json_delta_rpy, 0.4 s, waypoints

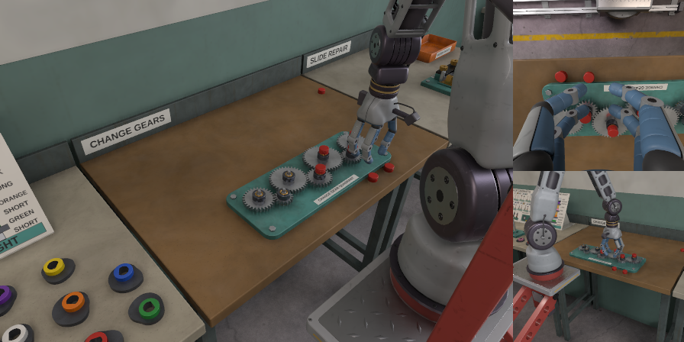R 555 -194 91, 1 1 -100, -2 100 1, 31, tips 19 -24 146, 18 23 147, -18 23 146, -18 -23 147. Base. Camera 169 477 608, 60 -50 -62, -64 -76 0

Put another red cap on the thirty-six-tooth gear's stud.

{"arm": {"position": {"x": -32.2, "y": -77.9, "z": -34.5}, "rotation": {"roll": -0.3, "pitch": 0.2, "yaw": 0.0}, "thumb": {"thumb_x": 0.1, "thumb_y": -0.2, "thumb_z": 0.0}, "index": {"index_x": 0.0, "index_y": 0.9, "index_z": 0.2}, "middle": {"middle_x": 0.0, "middle_y": 1.3, "middle_z": -0.3}, "ring": {"ring_x": 0.0, "ring_y": -0.4, "ring_z": 0.1}}, "base": {"forward": 0.0, "left": 0.1, "turn_left": 0.0}}
